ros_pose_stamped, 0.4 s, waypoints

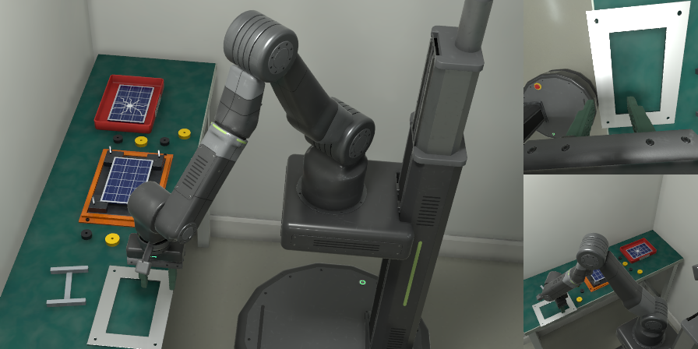R 416 323 60, 0 -1 -100, 100 0 0, 47. Base. Camera 167 1401 1376, 3 -74 -68, -100 -8 4
pose: {position: {x: 0.4156, y: 0.3228, z: 0.0597}, orientation: {x: 0.706, y: 0.708, z: -0.002, w: 0.002}}
gripper: {position: 0.0469}
base: {forward: 0.0000, left: 0.0000, turn_left: 0.000}

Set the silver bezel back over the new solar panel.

pose: {position: {x: 0.4060, y: 0.3493, z: 0.0424}, orientation: {x: 0.706, y: 0.708, z: 0.000, w: -0.001}}
